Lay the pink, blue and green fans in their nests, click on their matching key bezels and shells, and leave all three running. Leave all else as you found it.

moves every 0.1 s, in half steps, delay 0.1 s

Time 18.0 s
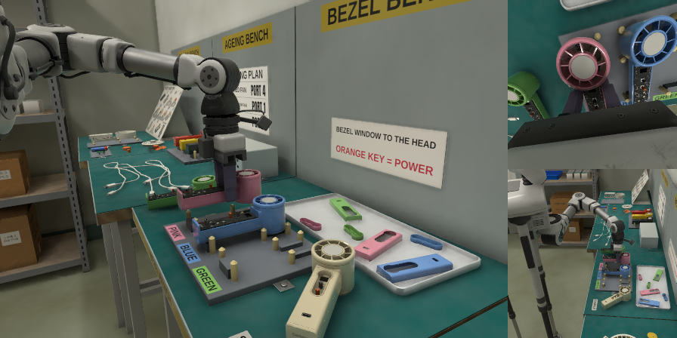C515 R483558412501600500545499411033e397480436

R502506500
R502514500
R502522500
R500526500
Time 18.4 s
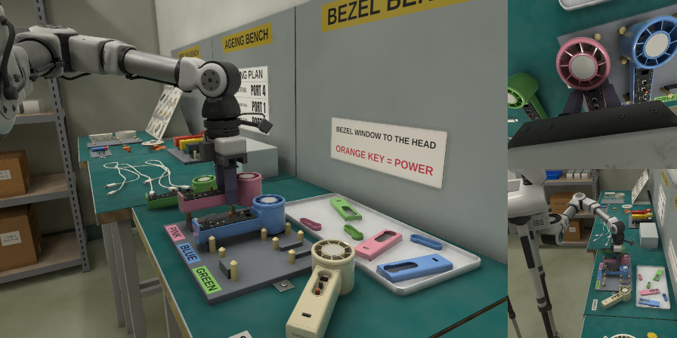C515 R484560412501600500545499411033e398481436

R500526500
R500518500500500498500
R500512500500500498519
hold
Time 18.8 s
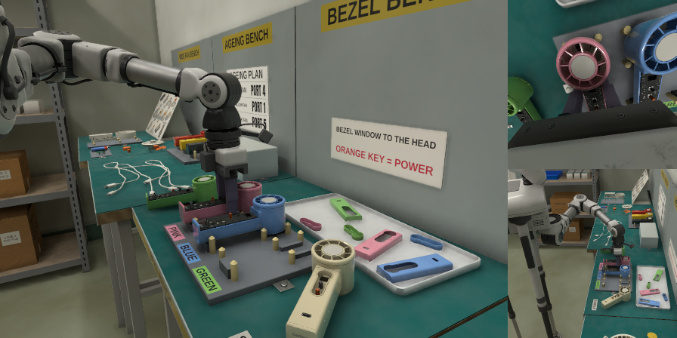C515 R484564412502600500545499411033e398484436

R500502500
hold
hold
hold
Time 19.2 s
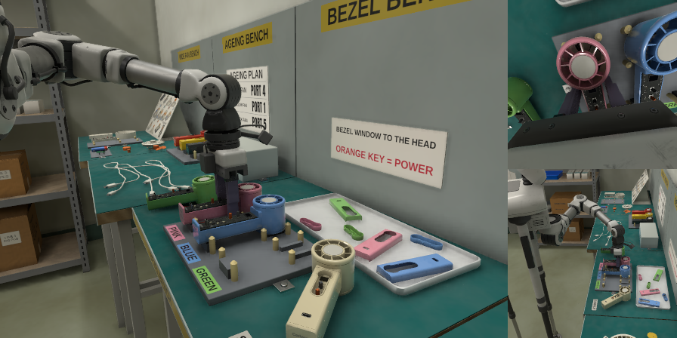C515 R484565412502600500545499411050e398484437

hold
hold
R500490500
R500478500
R500456500
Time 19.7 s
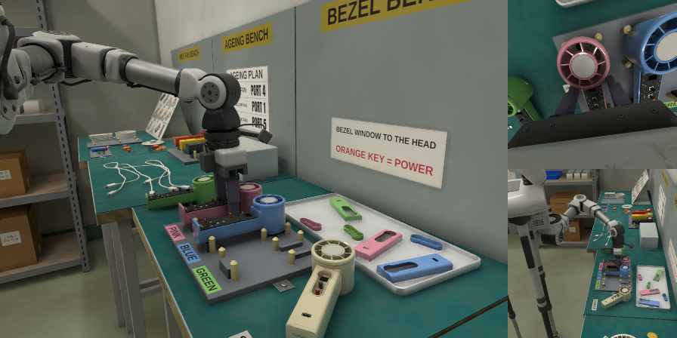C515 R484564412502600500545499411052e398484436

R498440502
R490444510500502500500
R480462524502504500500
R465486546502506498500
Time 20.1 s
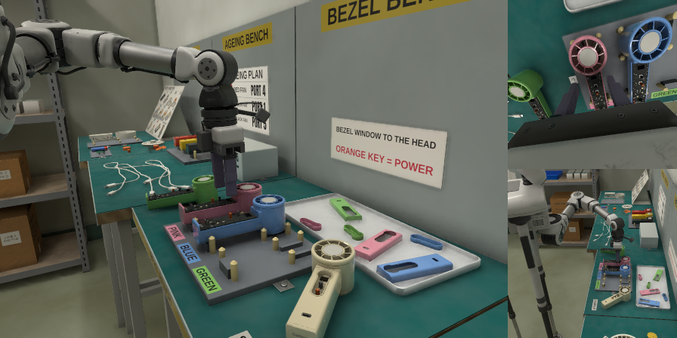C515 R482553413502600500544499410052e396479435

R451500565502508498500
R439506577500510496500
R435506583502512496500
R433506587502512496500
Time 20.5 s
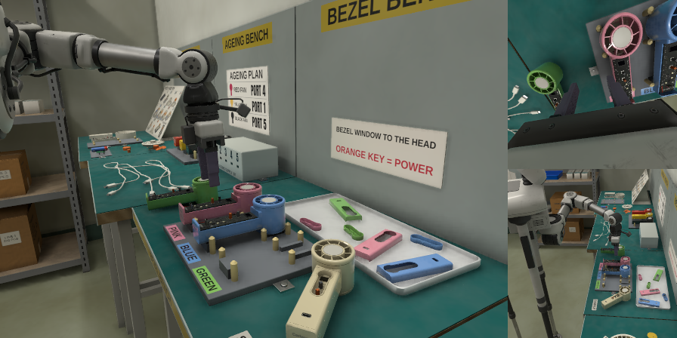C515 R472553426504600501538499408052e383479431

R435506585502512498500
R441506575502510498500
R451504561502508498500
R468502540502504498500
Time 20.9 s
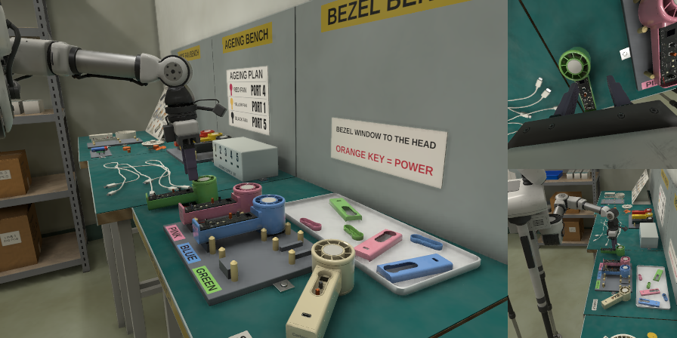C515 R460554443506600502531500405052e369483426

R484502522
R494502508
R498500502500502500500
hold
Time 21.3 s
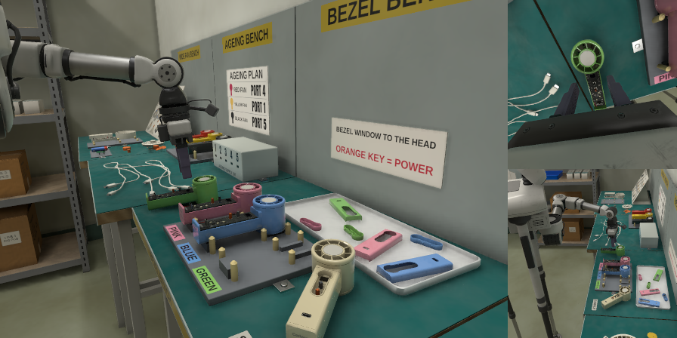C515 R456555447507600502530500405052e365484424

R500500498500500500500
hold
R500500500
R500504500
R502510500
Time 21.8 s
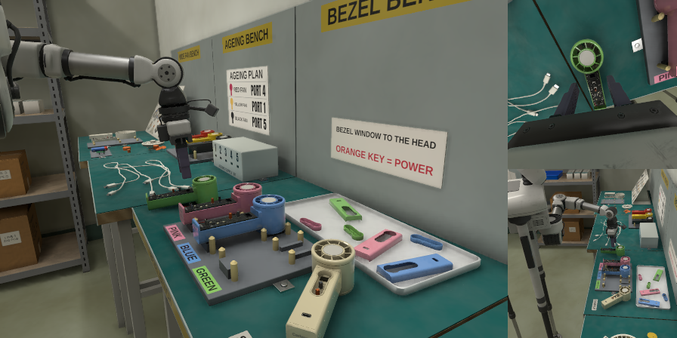C515 R456554447507600502529500404052e365484424

R502524500
R500542500
R500558500
R500562500
